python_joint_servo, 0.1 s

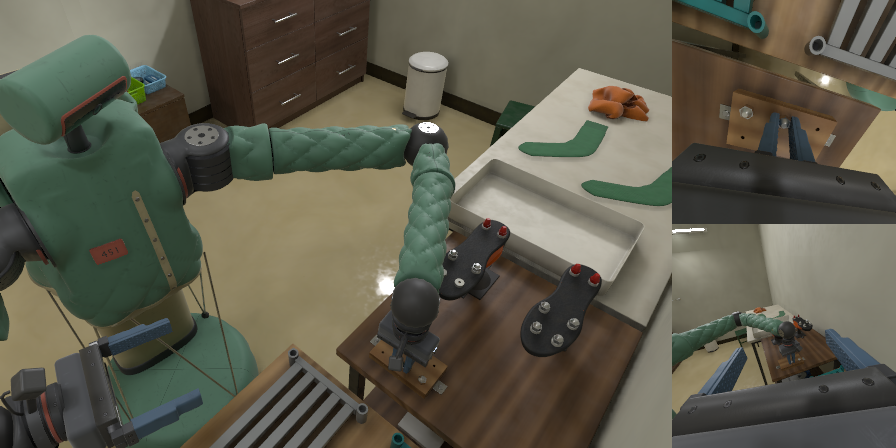R joints 53 35 -17 127 -81 60 -11, 621 -82 406, 17 98 -7, 98 -17 9, 110. L joints 86 61 -86 117 -92 91 -23, 686 310 34, 0 0 -100, -98 -20 0, 15. Torso joints 487. Camera 969 -133 928, -54 48 -70, 66 75 1
right.servo_j([0.922, 0.604, -0.294, 2.212, -1.406, 1.054, -0.188])
right.gripper.move(0.110)
left.servo_j([1.502, 1.069, -1.503, 2.036, -1.605, 1.584, -0.404])
left.gripper.move(0.015)
torso.move(0.487)

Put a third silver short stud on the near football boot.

left.servo_j([1.505, 1.068, -1.501, 2.036, -1.602, 1.587, -0.404])
left.gripper.move(0.006)
